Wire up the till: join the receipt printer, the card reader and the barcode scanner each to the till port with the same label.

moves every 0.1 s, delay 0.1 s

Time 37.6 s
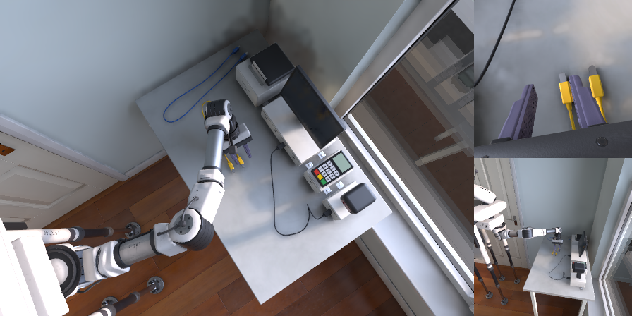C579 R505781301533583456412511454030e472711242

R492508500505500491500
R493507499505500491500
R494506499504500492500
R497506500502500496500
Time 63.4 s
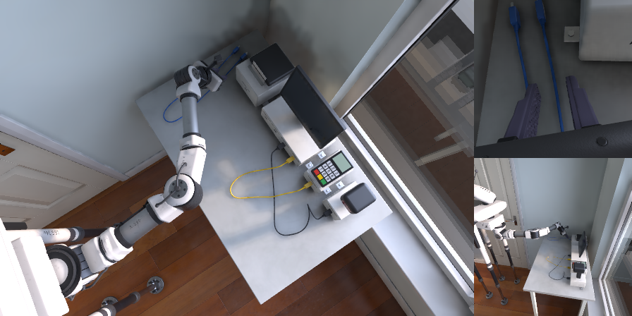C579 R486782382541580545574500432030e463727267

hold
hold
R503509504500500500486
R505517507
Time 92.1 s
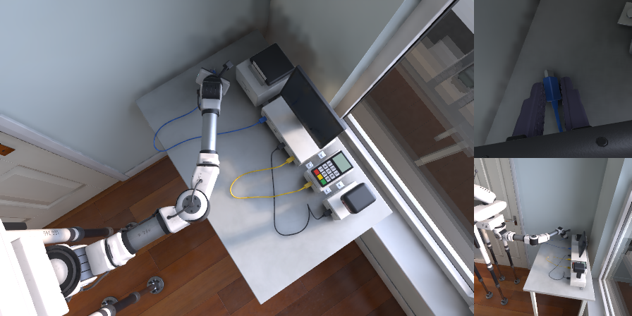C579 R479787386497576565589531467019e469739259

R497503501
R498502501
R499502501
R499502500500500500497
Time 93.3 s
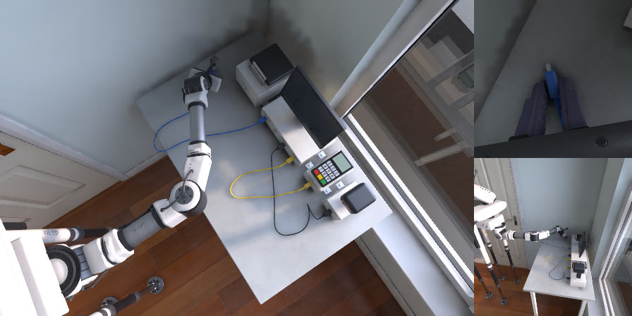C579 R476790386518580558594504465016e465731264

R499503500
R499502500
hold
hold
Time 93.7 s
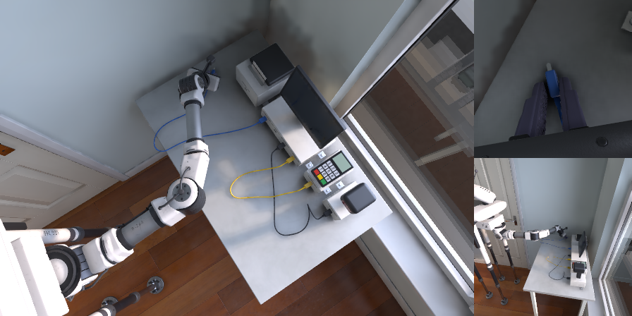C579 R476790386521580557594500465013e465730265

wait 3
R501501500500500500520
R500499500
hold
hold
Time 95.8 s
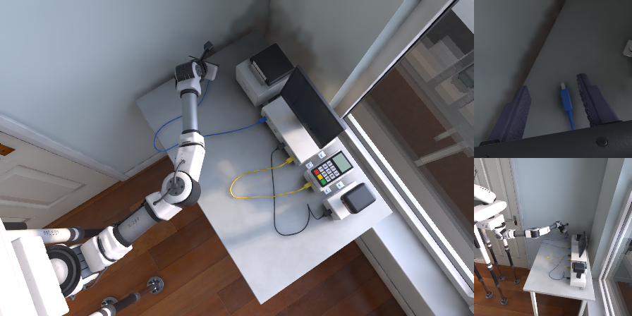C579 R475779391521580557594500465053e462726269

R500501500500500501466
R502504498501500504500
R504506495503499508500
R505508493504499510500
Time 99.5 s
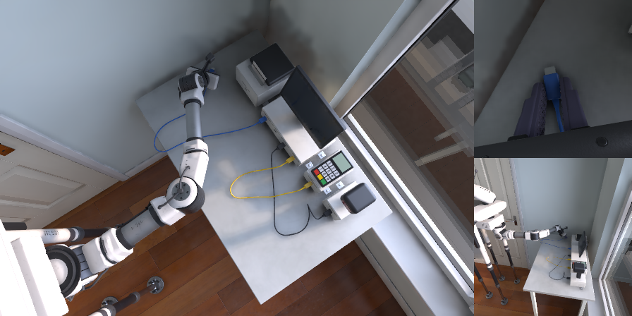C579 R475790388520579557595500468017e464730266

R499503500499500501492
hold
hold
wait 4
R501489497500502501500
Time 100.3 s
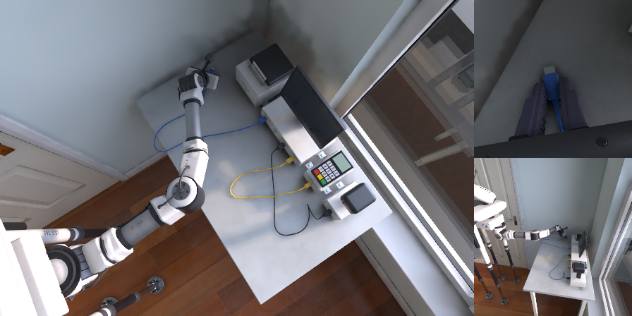C579 R475790388520580557595499467016e464730266

R503475494500504501500e502482494
R506466489500507500500e502474492
R508467485500510500500
R509478483500511500500
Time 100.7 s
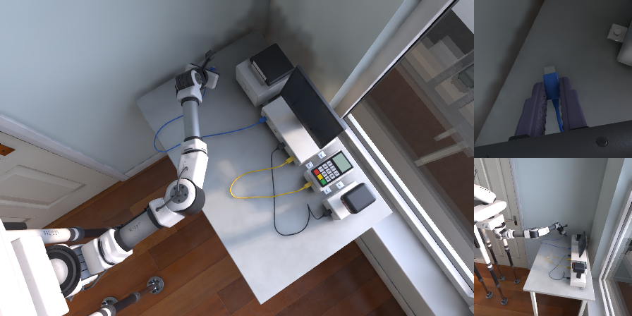C579 R477780384524580555592500460016e465724264

R508489484500511500500
R509496482500512500500
R511498478500514500500
R512499476500515500500
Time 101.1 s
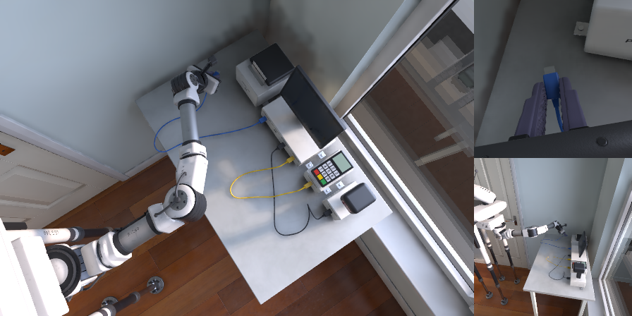C579 R481775376534580550583500444016e466717259

R511499476500515500500
R509499480500512500500
R510500483499511500500
R514507481499513500500
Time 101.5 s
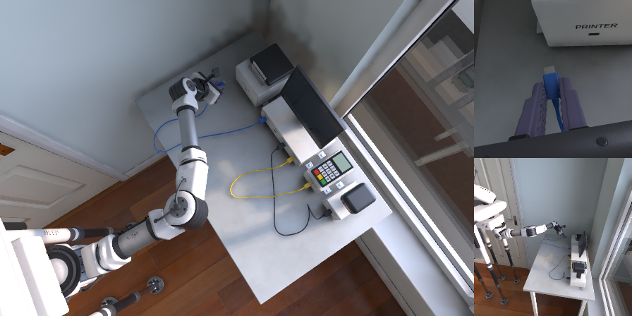C579 R486775366543579542570500429016e468713254

R520514479500514500500
R525517488500511500500
R527516499500507500500
R522510506
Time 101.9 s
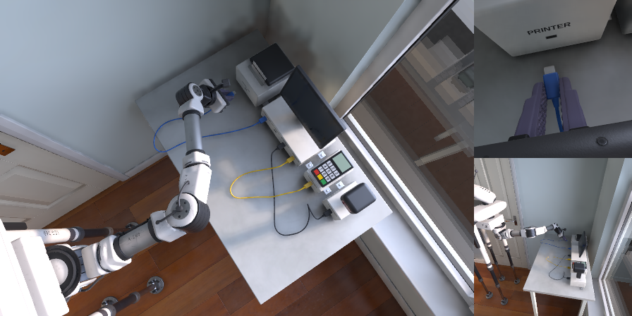C579 R495780360550580534556500417016e469714253

R516503507
R508499505500500499500
hold
hold
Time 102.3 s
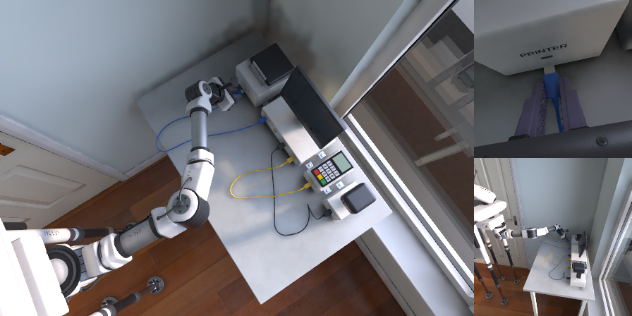C579 R501782362551580533555500416016e468718256

hold
R503500502
R505500504
R505500504
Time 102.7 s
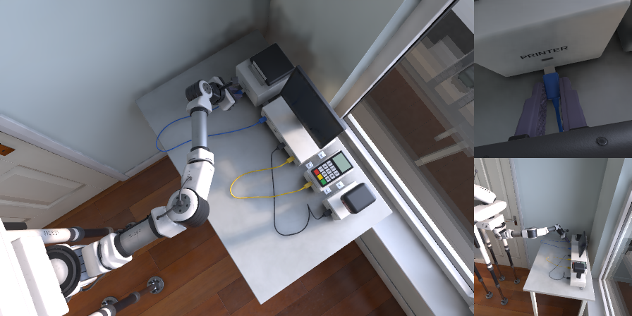C579 R501782363551579533555499416016e468718256

R504500503
R504500503
R505500503
R505500504
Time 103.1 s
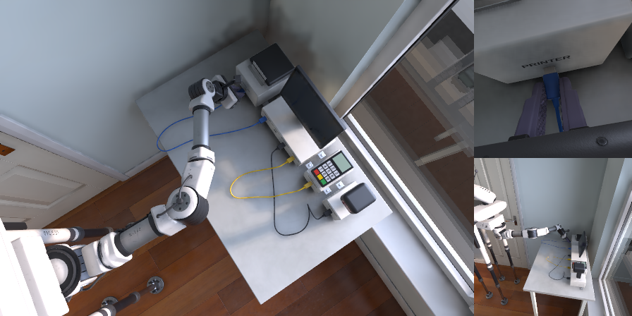C579 R503782364551580533555500416016e468719257

R506500504
R508500505
R509500506
hold
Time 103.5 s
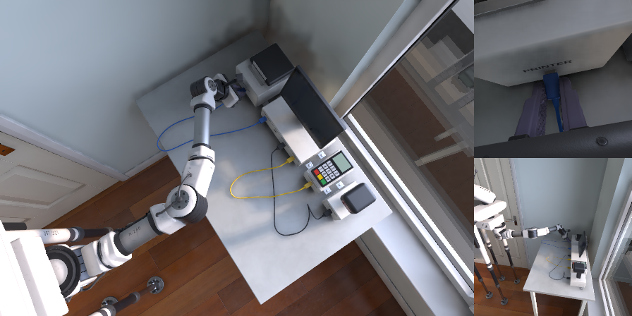C579 R504782365550580532555499416016e467720259

hold
R501500501
R498500499
R498500498
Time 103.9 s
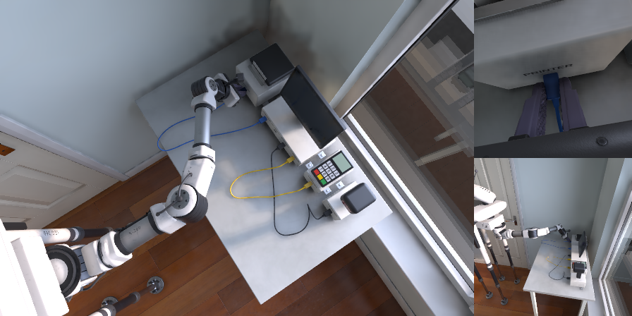C579 R505782366550580532555499416016e467720259

hold
hold
R498500499499500501514
hold
hold
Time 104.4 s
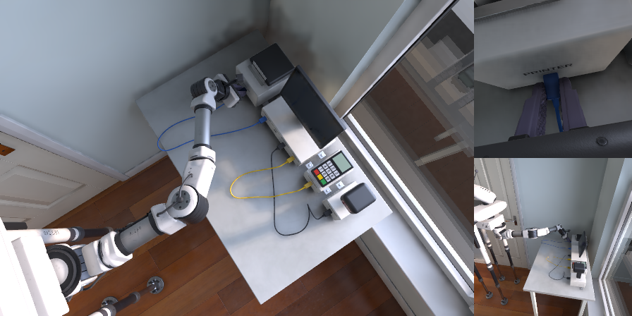C579 R505782365551579533555500416016e467720258

hold
hold
hold
R498495498
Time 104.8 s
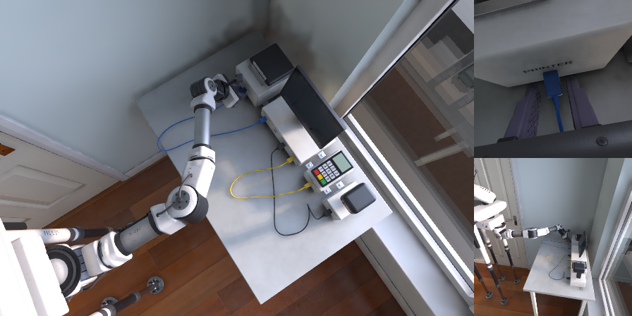C579 R504782365550580533555500416030e467720258

R493486495
R486477491500501500505
R479470486
R474467483500500500517e499470482
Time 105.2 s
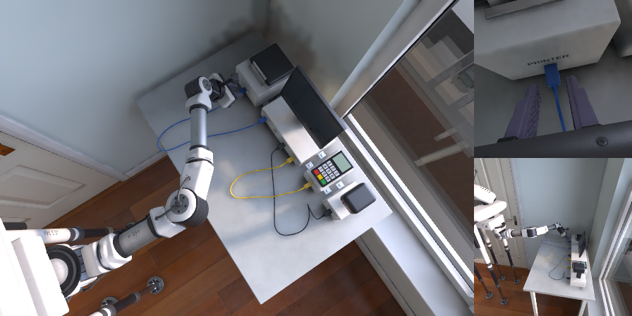C579 R500775362551580533554499416030e468716256

R471468481e501477480
R471471481500500500510e504489481
R474475483e506499484
R479480486500500501505e505502489
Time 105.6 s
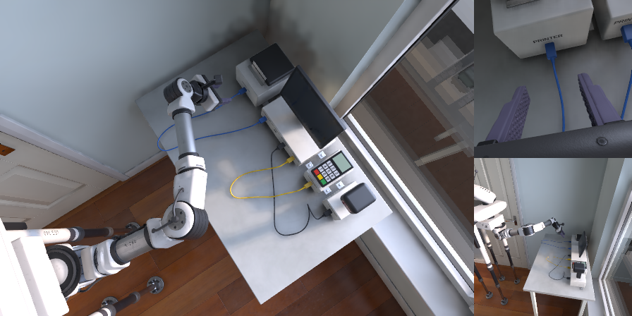C579 R489763355551579533555499416055e468707247

R484485490e502498493
R490490494e500496496
hold
hold
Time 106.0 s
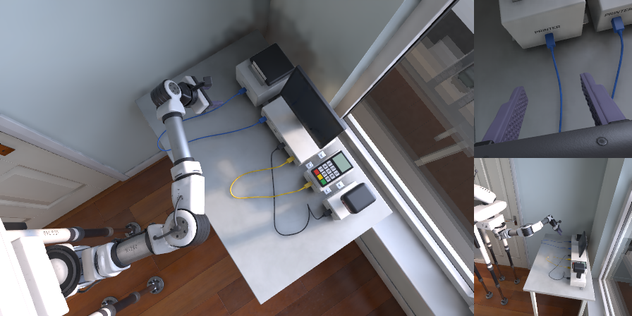C579 R481755350551580533555500416060e470706243

R500501500
hold
hold
hold
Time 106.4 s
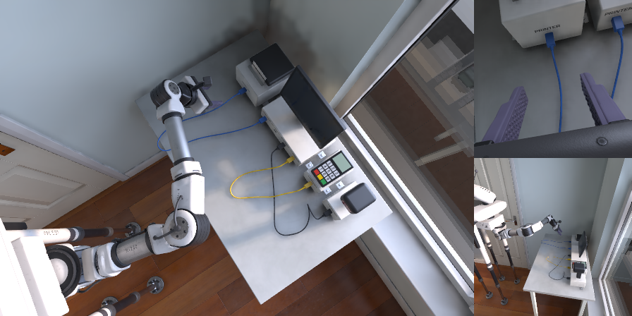C579 R481756350551580533555500416060e470706243

hold
hold
hold
hold
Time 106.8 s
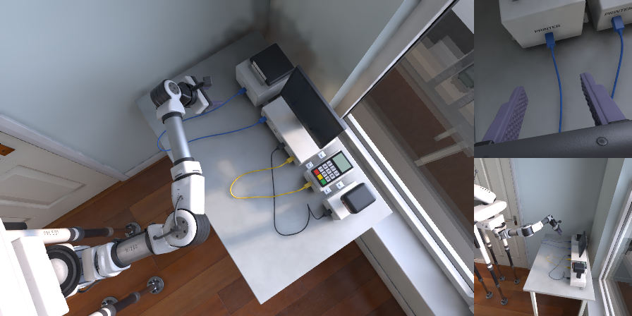C579 R481756350551580533555500416060e470706243

done
